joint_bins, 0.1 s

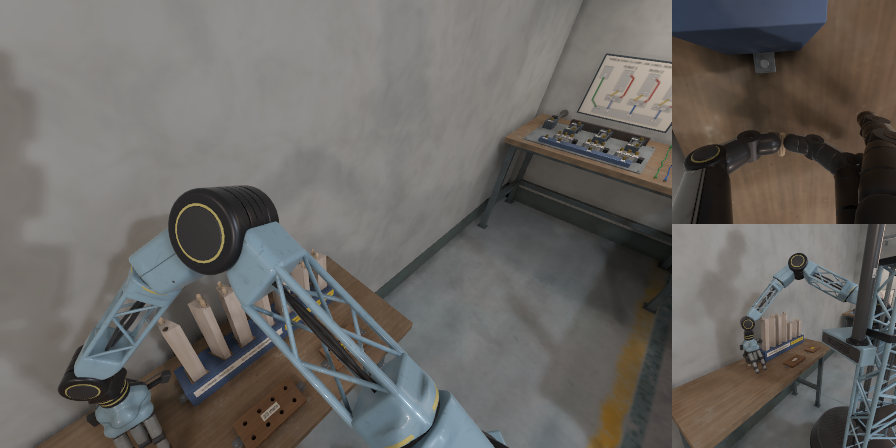R joints -40 57 34 96 -42 43 -114, 354 628 23, -4 -2 -100, -87 -48 5, 2, tips 0 -16 157, 30 102 173, 0 9 160, -30 111 168. Torso joints 466. Base. Camera 25 193 908, 76 -10 -64, -13 -99 0

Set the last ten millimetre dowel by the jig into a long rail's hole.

129 126 129 129 129 129 128 0 128 128 128 128 128 128 128 128 128 128 128 128 128 128 128 128
